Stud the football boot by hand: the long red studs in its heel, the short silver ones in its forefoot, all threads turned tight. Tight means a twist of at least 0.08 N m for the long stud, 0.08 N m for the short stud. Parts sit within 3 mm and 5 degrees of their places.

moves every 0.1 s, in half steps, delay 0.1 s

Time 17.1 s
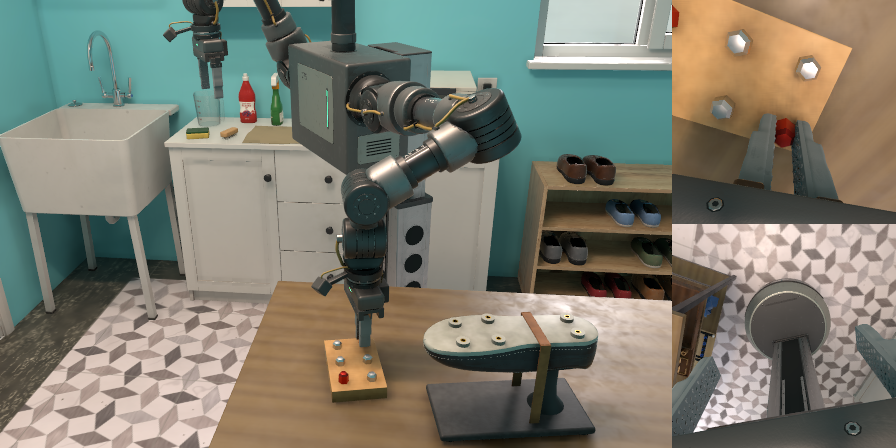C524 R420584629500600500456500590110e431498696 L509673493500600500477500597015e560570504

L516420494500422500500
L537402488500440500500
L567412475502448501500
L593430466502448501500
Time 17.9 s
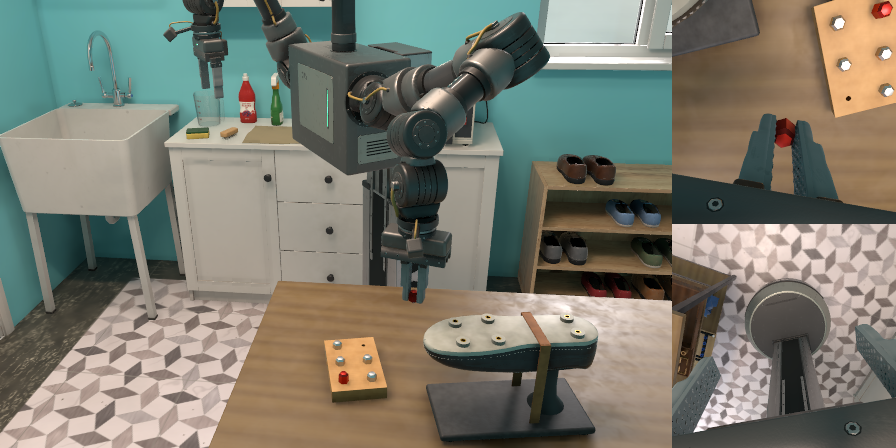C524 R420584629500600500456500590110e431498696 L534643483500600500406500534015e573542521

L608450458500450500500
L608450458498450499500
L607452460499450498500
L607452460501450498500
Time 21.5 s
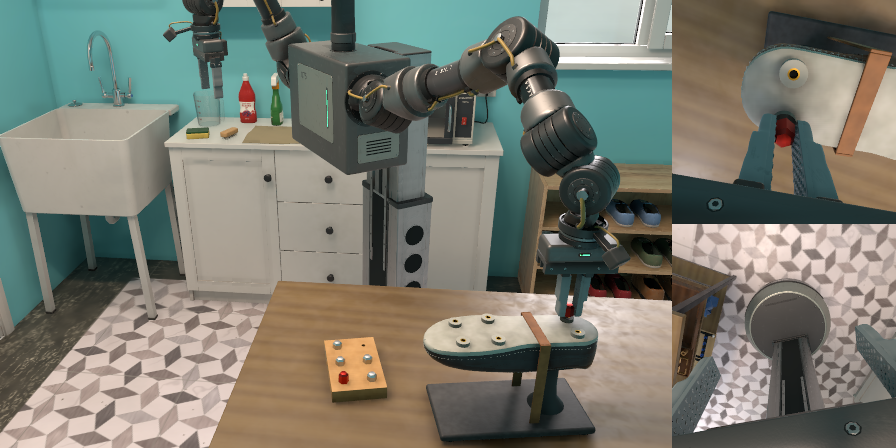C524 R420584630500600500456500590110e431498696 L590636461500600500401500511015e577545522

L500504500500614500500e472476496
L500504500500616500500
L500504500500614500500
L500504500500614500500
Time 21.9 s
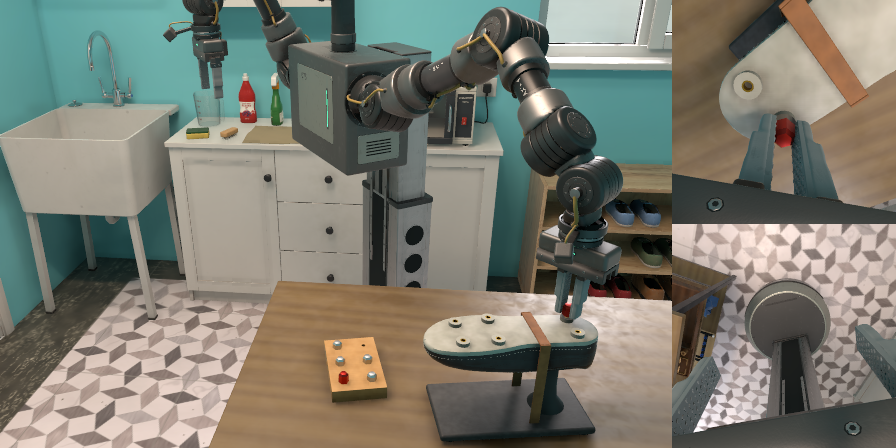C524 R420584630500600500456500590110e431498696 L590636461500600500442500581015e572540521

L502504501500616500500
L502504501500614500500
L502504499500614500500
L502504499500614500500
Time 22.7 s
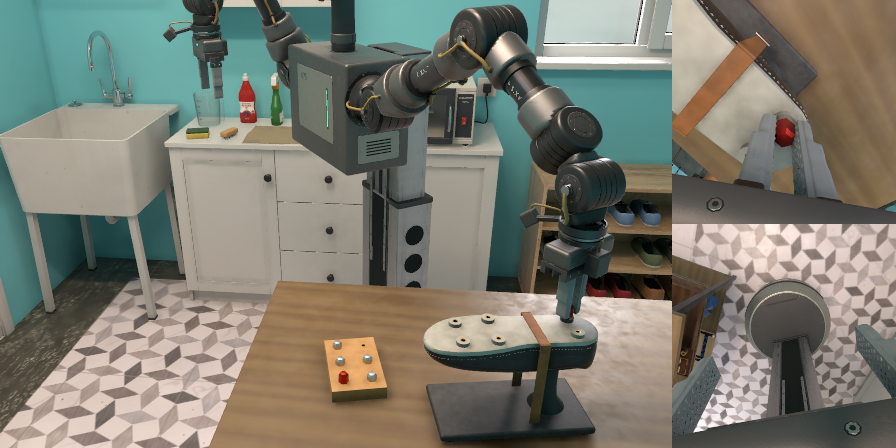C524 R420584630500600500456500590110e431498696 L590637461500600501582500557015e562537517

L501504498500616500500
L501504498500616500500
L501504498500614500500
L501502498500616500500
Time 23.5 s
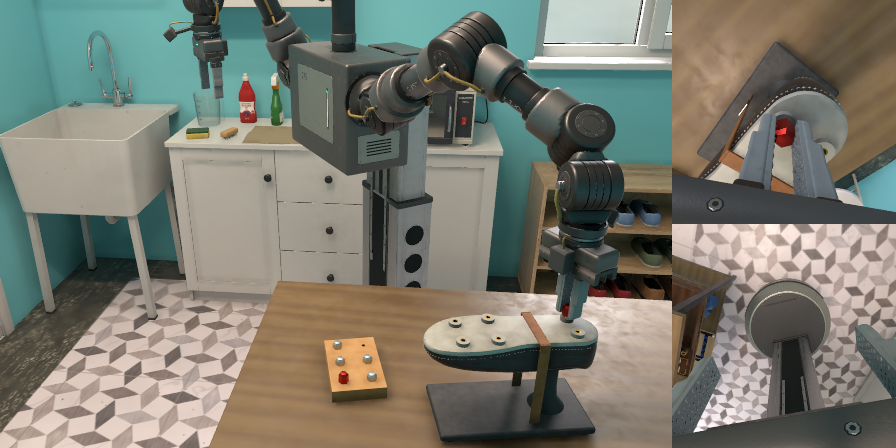C524 R420584629500600500456500590110e431498696 L590637461500600500537500407015e552542511

L501498498500566500500
L499498498500526500500
hold
hold
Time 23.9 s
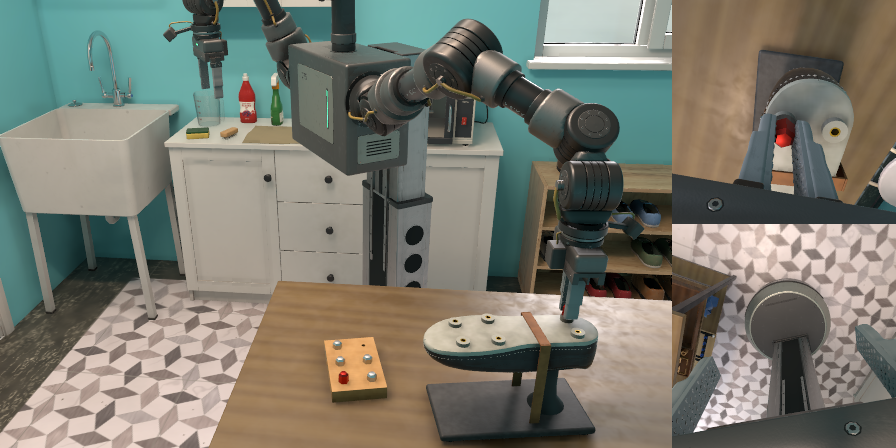C524 R420584629500600500456500590110e431498696 L590637461500600500496500400015e550544509

L501498498500498500510
L501498498500498500509
hold
hold
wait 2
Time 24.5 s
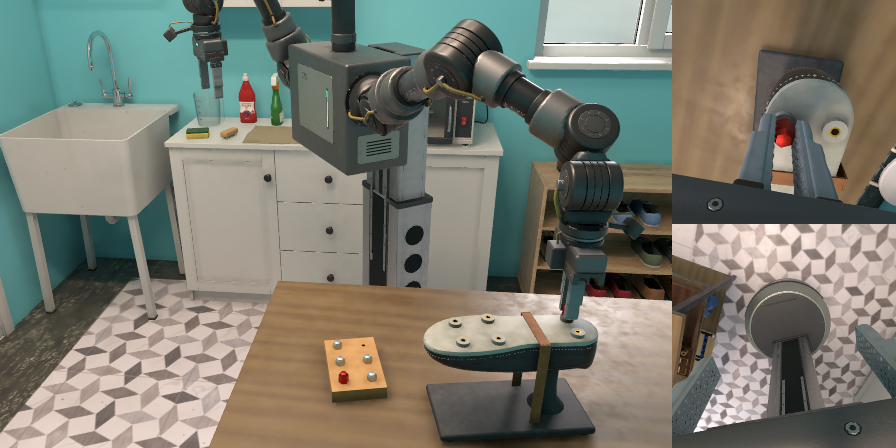C524 R420584629500600500456500590110e431498696 L590637461500600500497500400015e550545509

hold
hold
L499500502500492500500
L498502501500454500500
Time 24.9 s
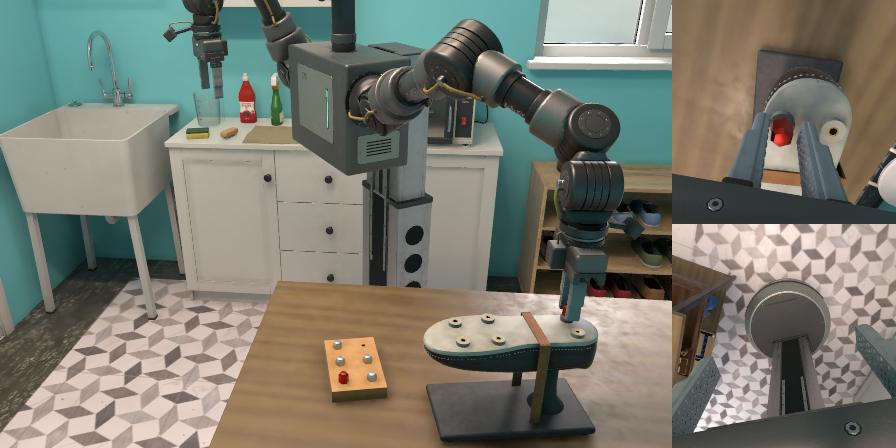C524 R420584629500600500456500590110e431498696 L590636460500600500497500400024e550545509

L498502499500412500500
L500500500500390500500
L499500502500388500500
L499500502501388498500
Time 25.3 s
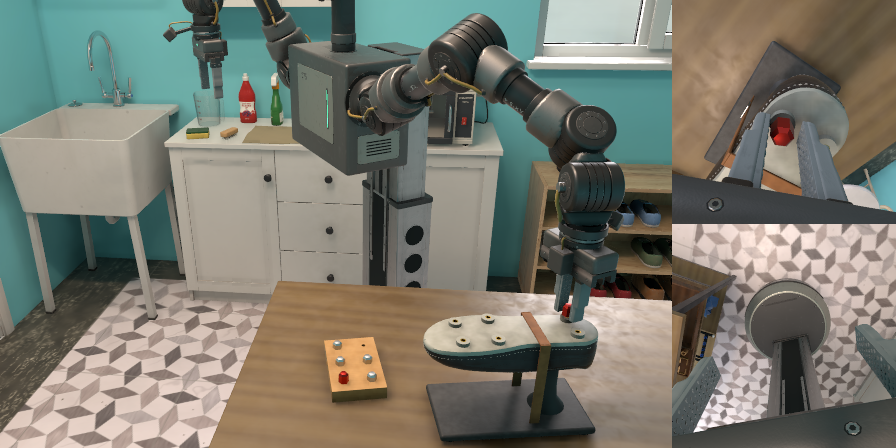C524 R420584629500600500456500590110e431498696 L590637460500600501540501408024e553542511

L499500502501386498500
L500498500500388500500
L500498500500386500500e515490513
L500500500501388498500
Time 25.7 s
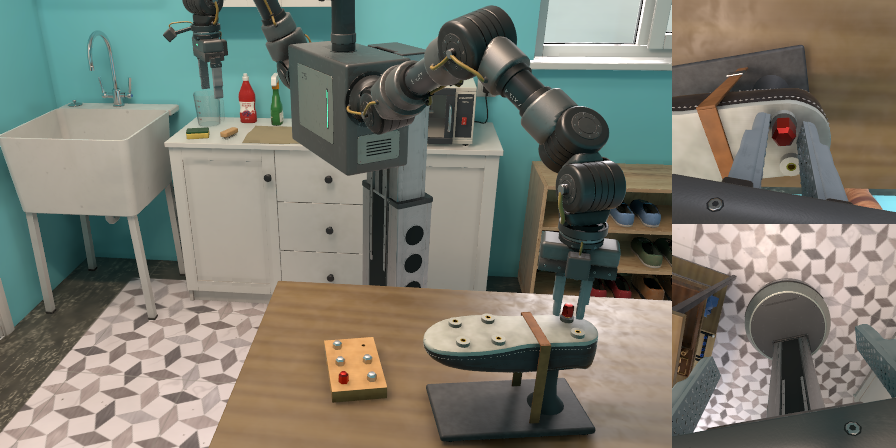C524 R420584629500600500456500590110e431498696 L590637460500600501595500468024e557538515

L500500500501388498500
L500500500500388500500
L500498500500386500500
L499498502501388498500
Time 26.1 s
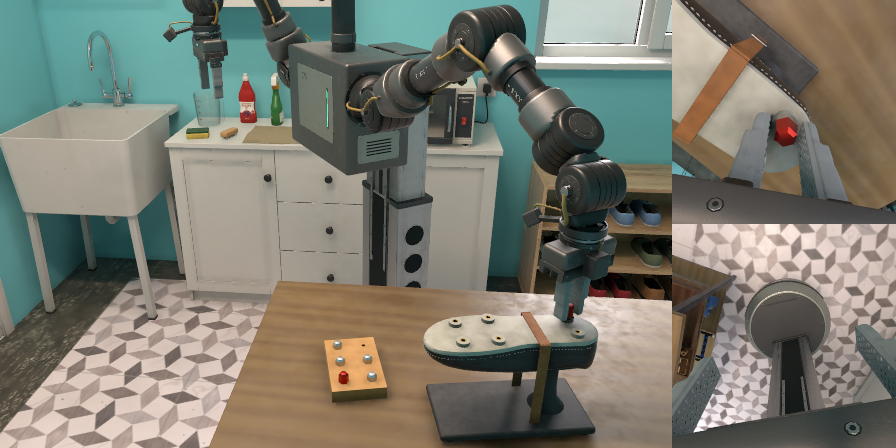C524 R420584629500600500456500590110e431498696 L590637460500600501587500549024e561537517

L499500502501388498500
L500500500501388498500
L500500500500388500500
L500500500500388500500
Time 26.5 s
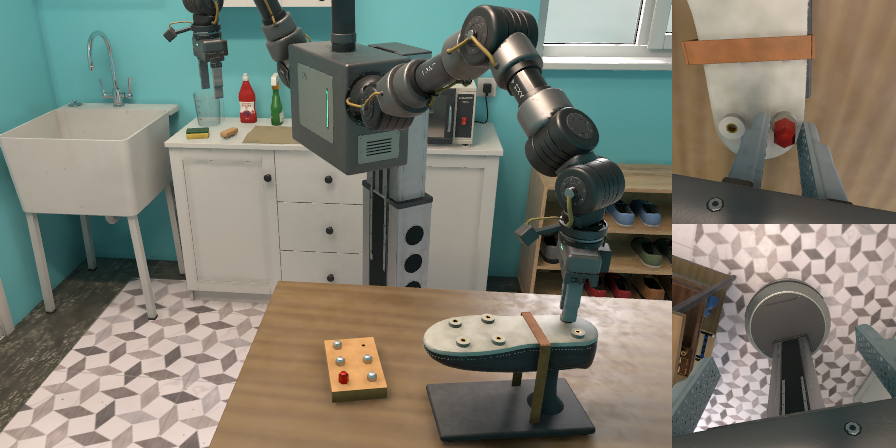C524 R420584629500600500456500590110e431498696 L590637461500600500511500599024e567538520

L502500501500388500500
L500500500501388498500e518514503
L500498500500396500486
L499500502500432500500
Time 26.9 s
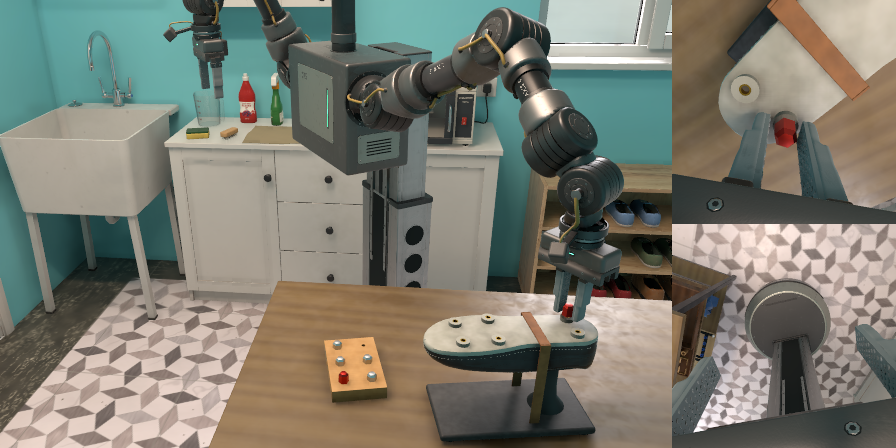C524 R420584629500600500456500590110e431498696 L590637460500600500434500575024e572541521

hold
hold
hold
hold
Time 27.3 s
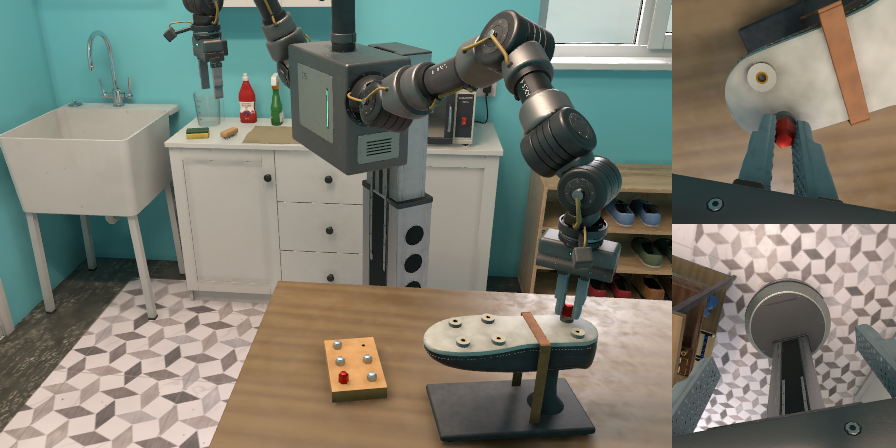C524 R420584629500600500456500590110e431498696 L590637461500600500415500552015e574542522

L500500500500508500495
L500500500500550500504
L500500500500594500500
L501500498500614500500
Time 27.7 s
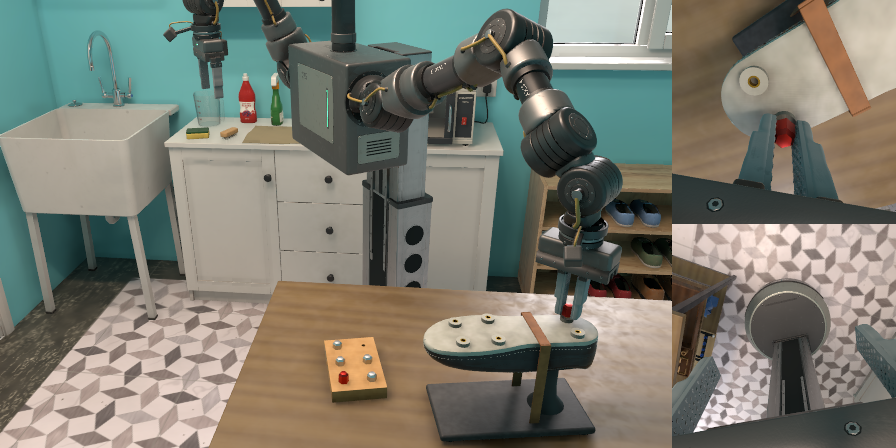C524 R420584629500600500456500590110e431498696 L590637461500600500424500565015e573541521

L501500498500618500500e467482491
L501500498500620500500
L501500498500620500500
L501500498500620500500
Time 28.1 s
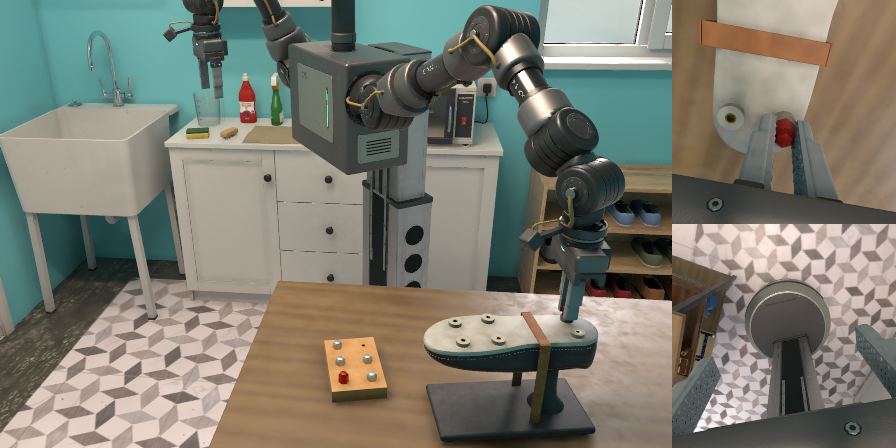C524 R420584630500600500456500590110e431498696 L590637461500600501511499599015e567538520

L501500498498620499500
L501500498498620499500
L501500498500618500500
L501500498500620500500
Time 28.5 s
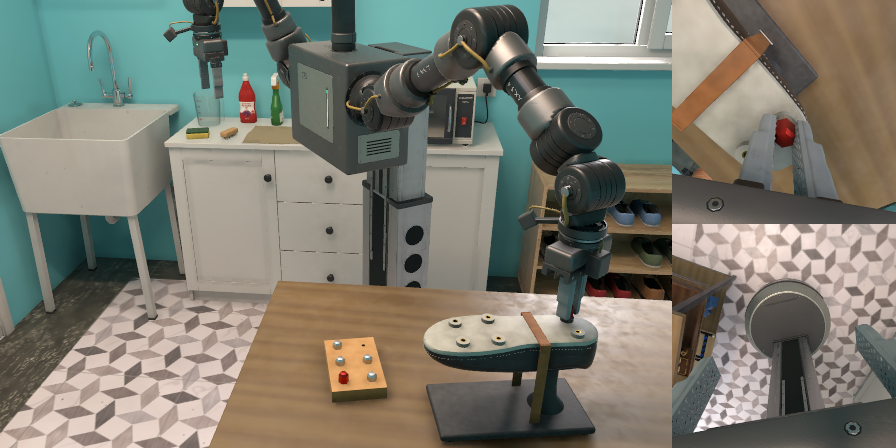C524 R420584629500600500456500590110e431498696 L590637461500600501584500554015e562537517

L501500498500620500500
L501500498500620500500
L501500498499622502500
L501500498499620502500e476520481
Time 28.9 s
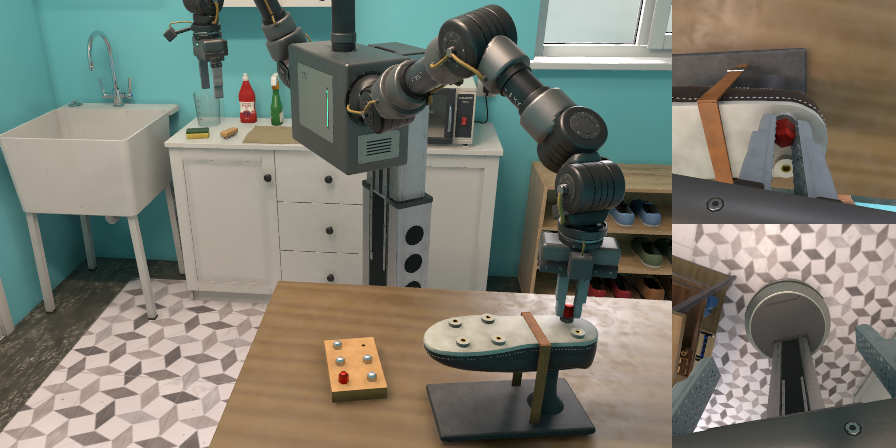C524 R420584629500600500456500590110e431498696 L590637461500600501595500468015e556538514

L501500498500618500500
L501500498500618500500
L501500498499618502500
L501500498499620502500
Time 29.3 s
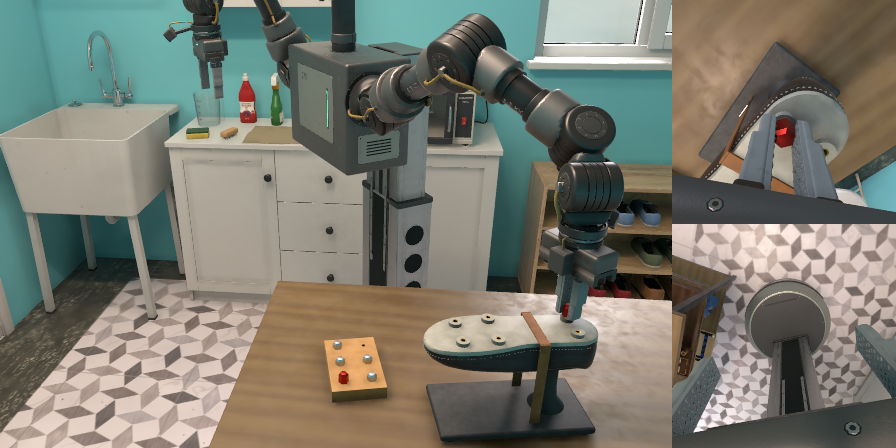C524 R420584629500600500456500590110e431498696 L590637461500600501535501406015e551542510

L501500498500620500500
L501500498500620500500
L499500498500620500500
L500500500500622500500
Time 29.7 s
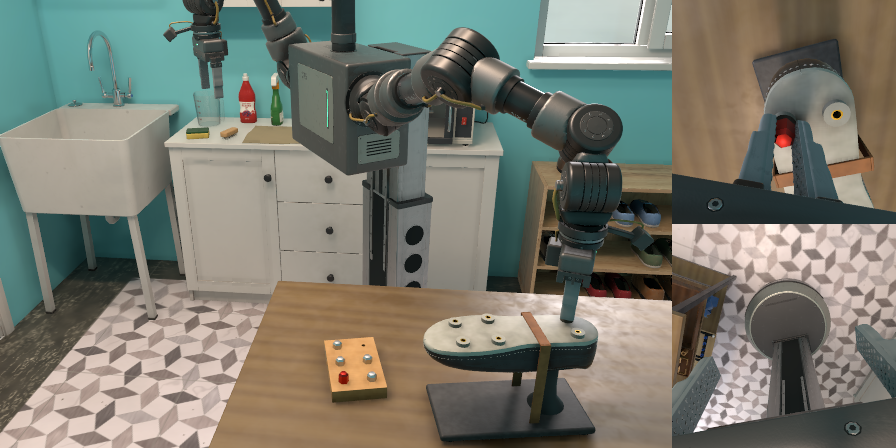C524 R420584629500600500456500590110e431498696 L590637461500600501450501414015e549548507

L500500500499612502500
L500500500500568500500
L500500500500526500500
hold
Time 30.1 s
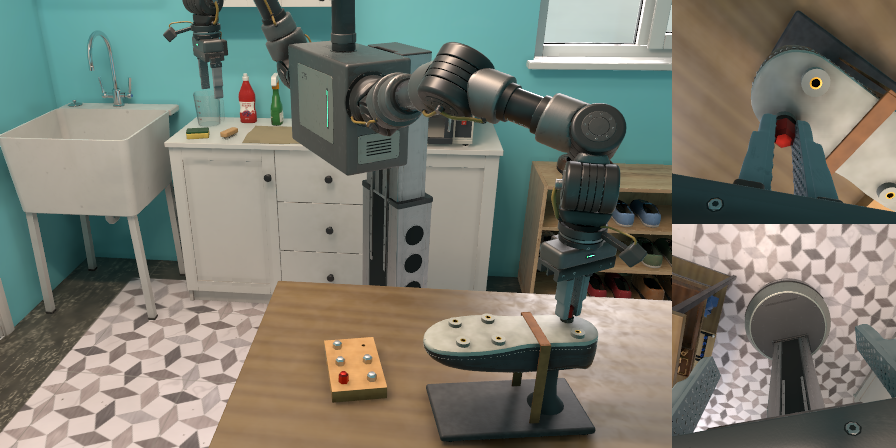C524 R420584629500600500456500590110e431498696 L590637461500600501408500460015e547553504

hold
L500500500500500500510
L500500500500500500509
hold
hold
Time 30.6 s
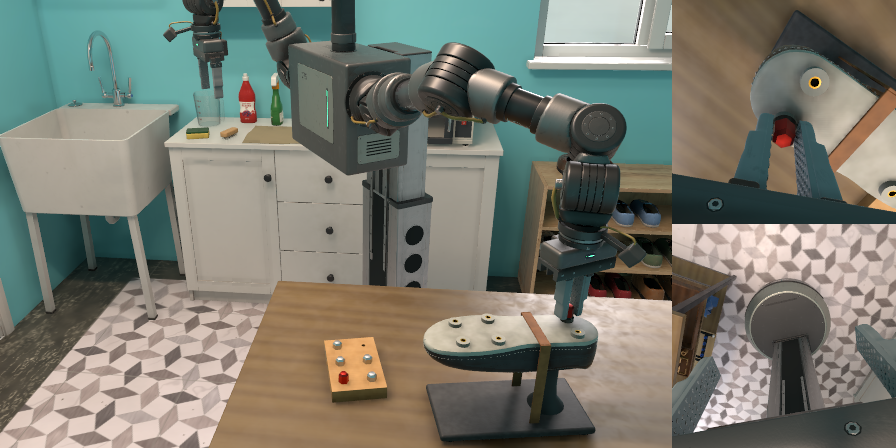C524 R420584629500600500456500590110e431498696 L590637461500600501407500462024e547553504

L500500500500492500500
L500500500500452500500
L500498500500408500500
L499498502498386499500
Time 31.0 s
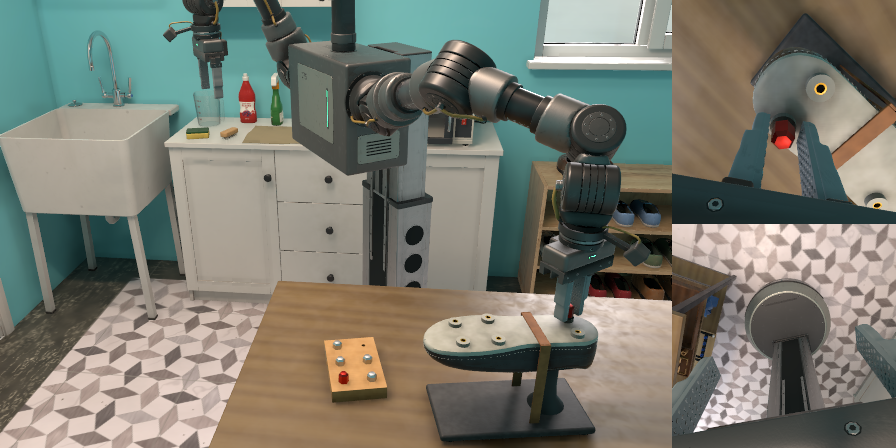C524 R420584629500600500456500590110e431498696 L590637460500600501414500449024e548552505

L499498502498382499500
L499498502500382500500
L498498499500384500500
L500500500501382498500
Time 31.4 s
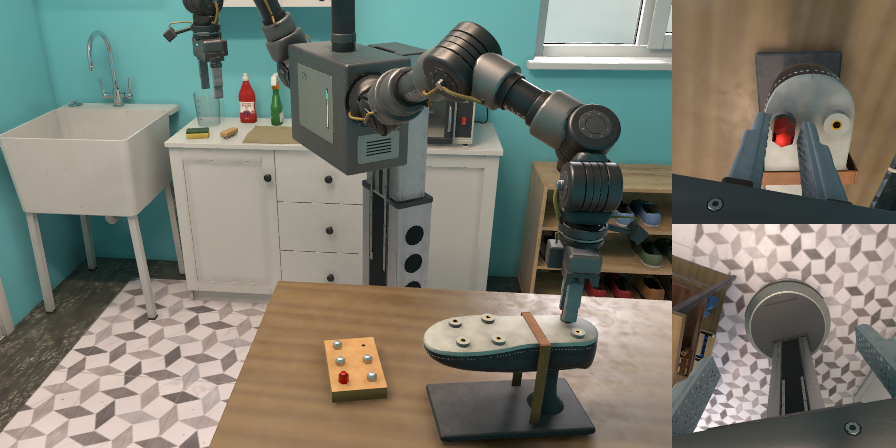C524 R420584629500600500456500590110e431498696 L590637461500600500493500400024e550546508

L500500500501384498500
L500498500500384500500
L500498500500382500500
L500498500500384500500e513488512
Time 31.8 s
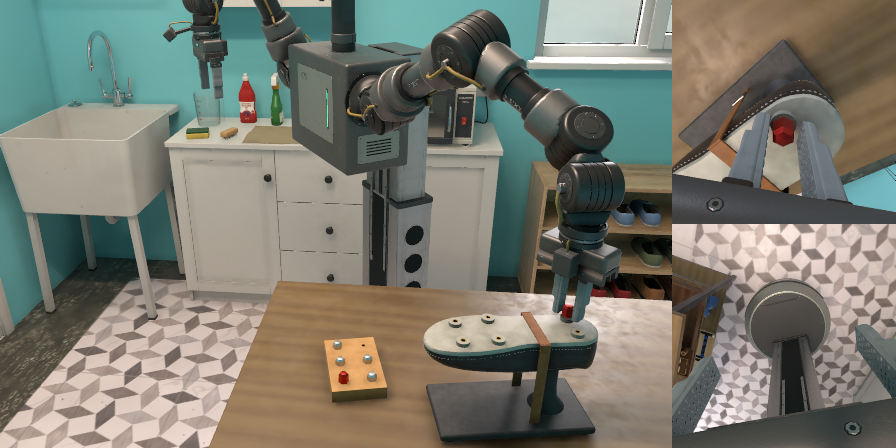C524 R420584629500600500456500590110e431498696 L590637461500600501572501431024e553541512

L500498500501384498500
L500500500501382498500
L500500500500384500500
L500500500500384500500
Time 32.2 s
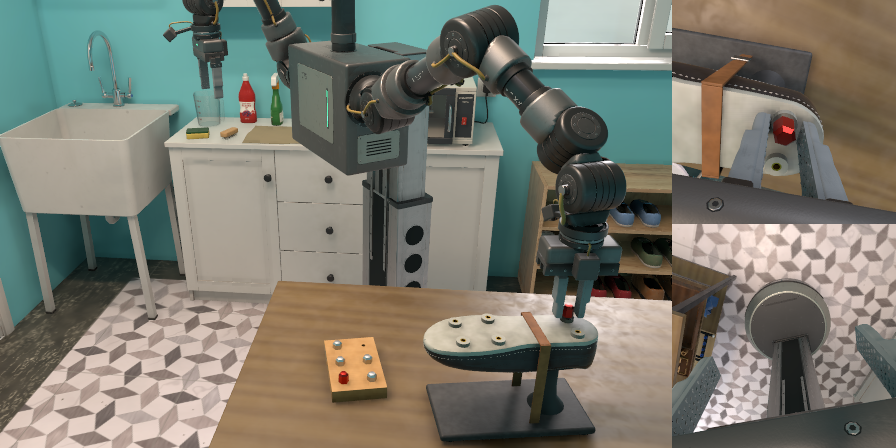C524 R420584629500600500456500590110e431498696 L590637460500600501600500500024e557538515

L500498500501384498500
L501500502501384498500
L499500502501384498500
L500500500500384500500
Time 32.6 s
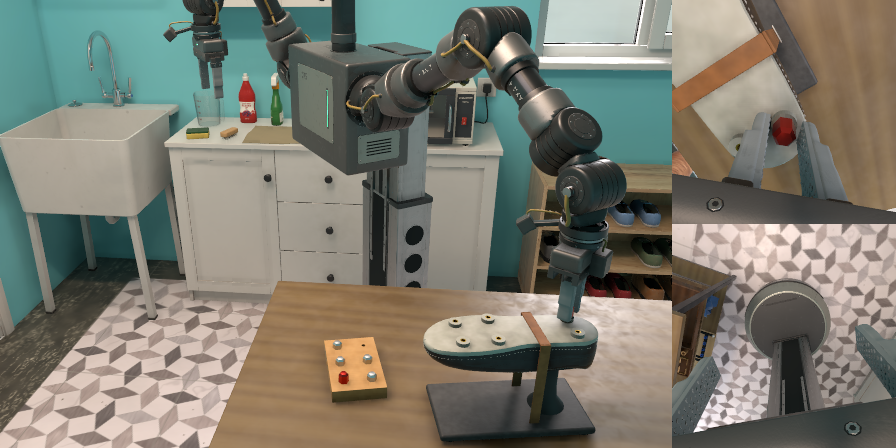C524 R420584629500600500456500590110e431498696 L590637461500600500564500576024e563537518

L500498500500384500500
L500500500501384498500
L500500500501384498500
L500500500500382500500e519512505
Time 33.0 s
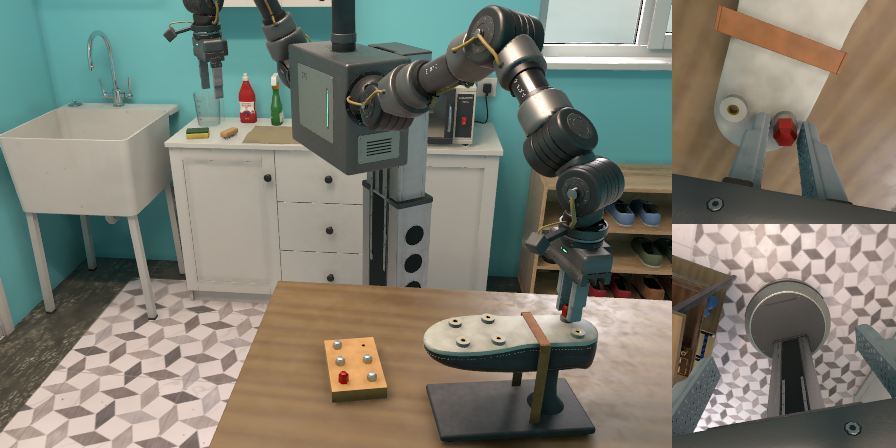C524 R420584629500600500456500590110e431498696 L590637461500600500473500596024e569539520

L500498500500390500486
L499498502500432500500
L499500502500474500500
hold
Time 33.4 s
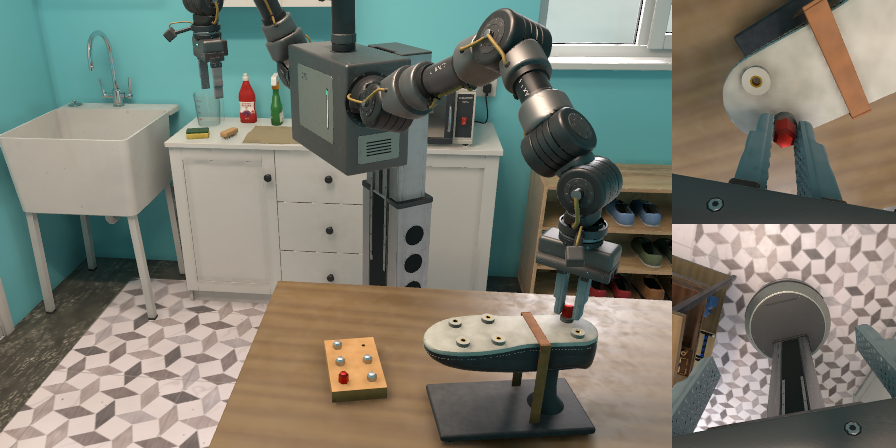C524 R420584629500600500456500590110e431498696 L590637461500600500421500561015e573541521

hold
hold
L500500500500510500495
L500500500500550500500
L500500500500594500500
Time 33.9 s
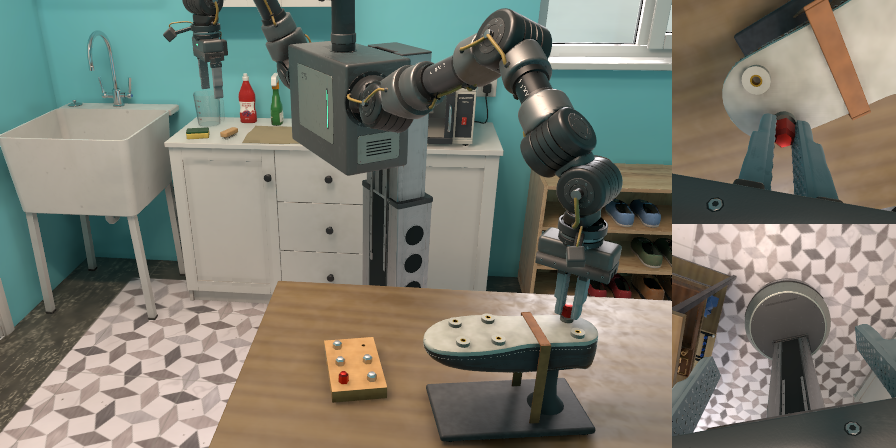C524 R420584629500600500456500590110e431498696 L590637461500600500422500563015e573541521

L502500501500616500500
L502500501500620500500
L502500499500620500500
L501500498500618500500
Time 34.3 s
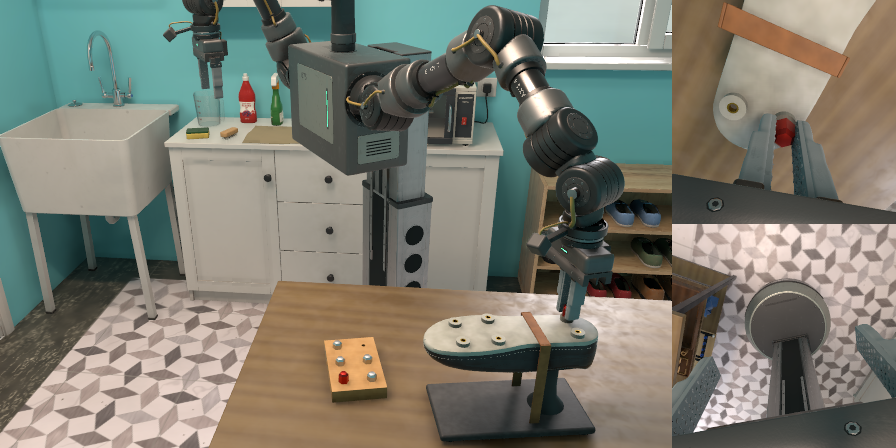C524 R420584629500600500456500590110e431498696 L590637461499600500489500599015e568538520

L501500498498620499500
L501502498498620499500
L501502498500618500500
L501502498500620500500e468504482
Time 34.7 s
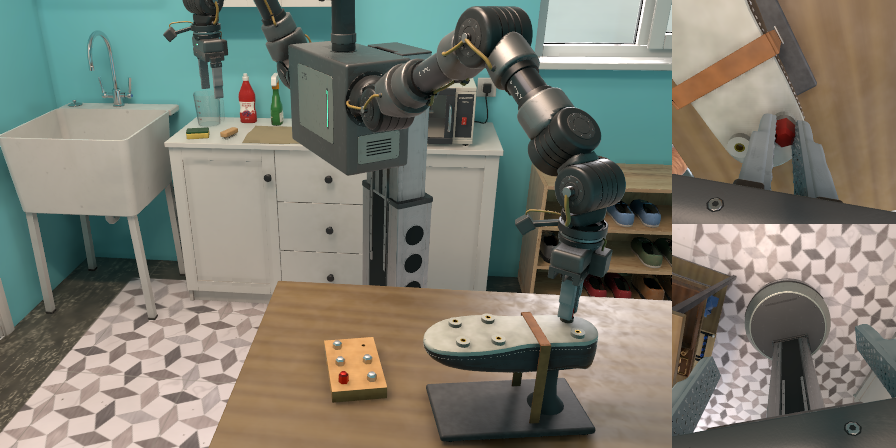C524 R420584629500600500455500590110e431498696 L590637461500600501570500572015e563537518

L501502498498620499500
L501502498498622499500
L501502498500618500500
L501502498500618500500
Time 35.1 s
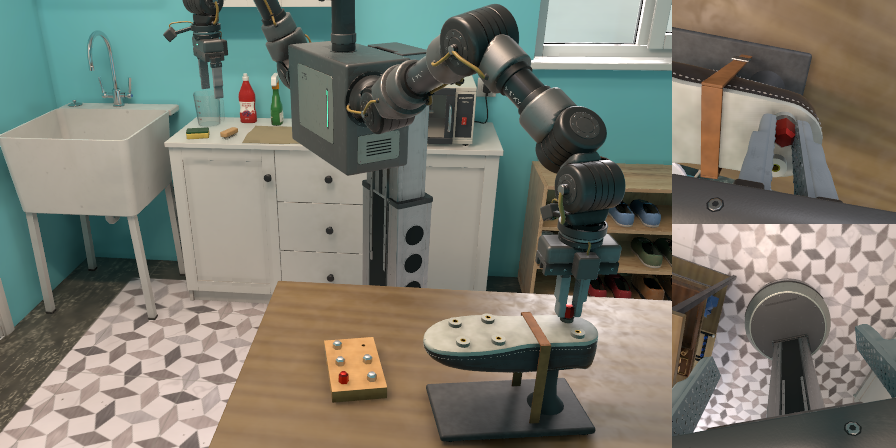C524 R420584629500600500455500590110e431498696 L590637461500600500600500501015e557538515

L501502498500620500500
L501502498500620500500
L499502498499620502500
L499502498499618502500
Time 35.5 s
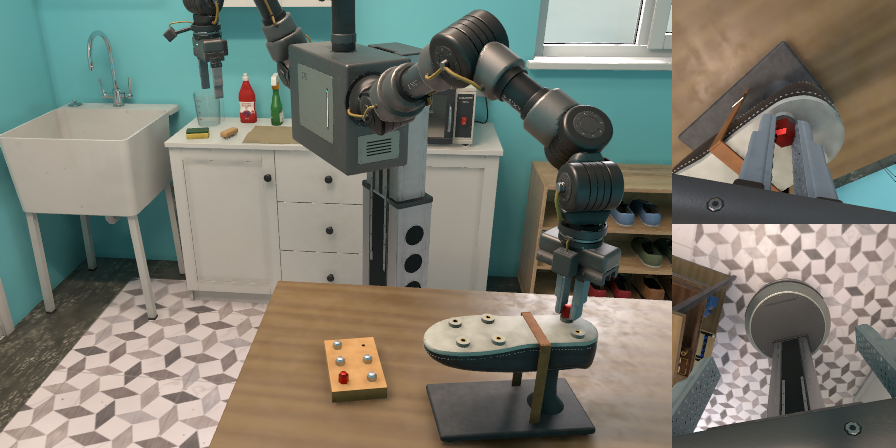C524 R420584629500600500456500590110e431498696 L590637461500600500564500423015e552541511

L499502498500620500500
L499502498500618500500
L498502499500620500500e487534480
L498502499500620500500
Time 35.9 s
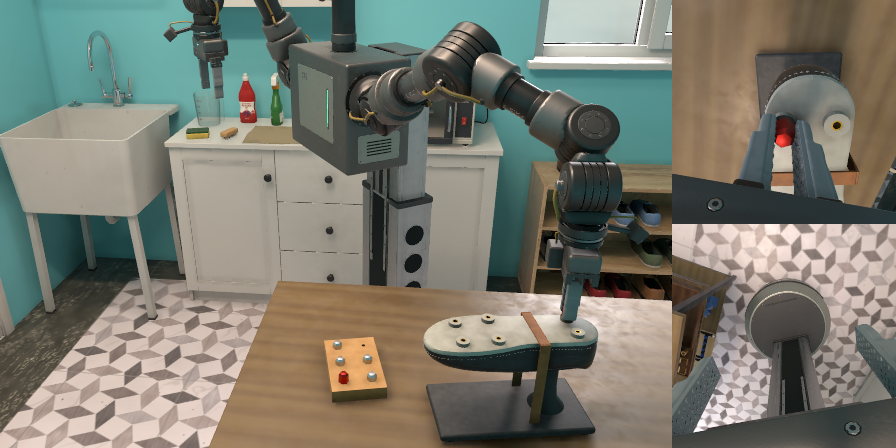C524 R420584629500600500456500590110e431498696 L590637461500600500470500405015e549546508

L500502500500620500500
L500502500500612500500
L500502500500568500500
L500502500502526501500
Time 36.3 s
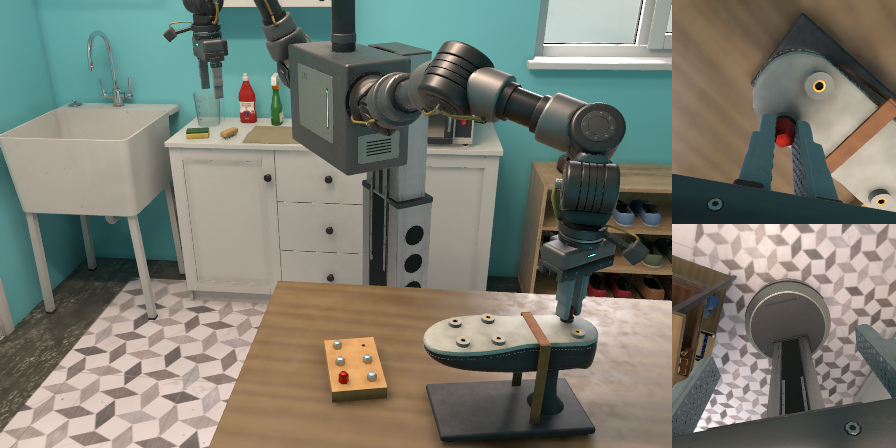C524 R420584629500600500456500590110e431498696 L590637461500600500412500453015e547553504

hold
hold
L500502500500498500510
L500502500500498500509
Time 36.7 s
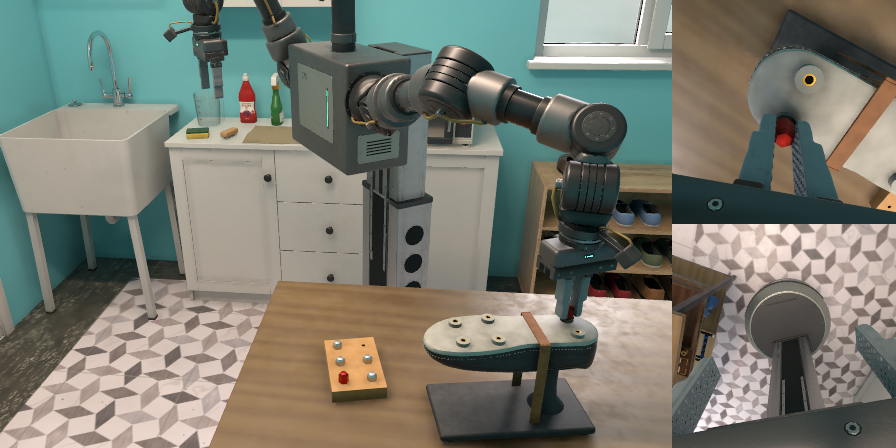C524 R420584629500600500456500590110e431498696 L590637461500600500404500472015e547554504

hold
L500502500500500500500
L500500500500492500500
L500498500500452500500
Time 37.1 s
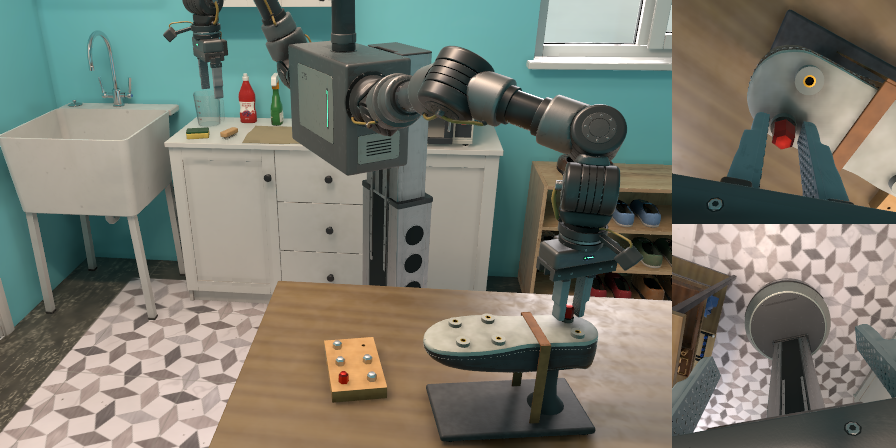C524 R420584629500600500456500590110e431498696 L590638460500600501404500471025e547554504

L500498500500408500500
L499498502500386500500
L499498502500382500500
L500498500501382498500
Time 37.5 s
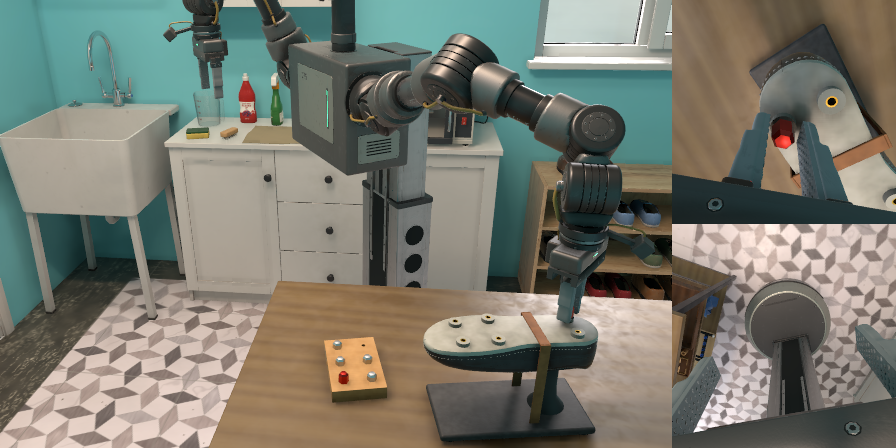C524 R420584629500600500456500590110e431498696 L590637461500600501434500425024e549550506

L500500500501382498500
L500498500499382498500
L500500500498384499500
L500498500500382500500
